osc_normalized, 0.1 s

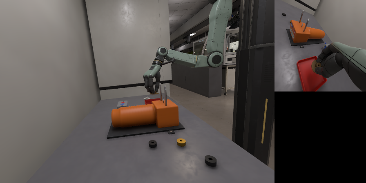R 501 191 108, 0 1 -100, 57 82 0, 16, tips 19 37 149, 30 72 150, 8 71 150, -13 51 67. Camera 391 964 260, 27 -94 -19, -96 -26 -10

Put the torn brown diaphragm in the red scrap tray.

[0.003, -0.012, -0.061, 0.000, 0.000, 0.000, 0.98, 0.000, 0.000, 0.000, 0.000, 0.000, 0.000, 0.000, 0.000, 0.000, 0.000, 0.000, 0.000]
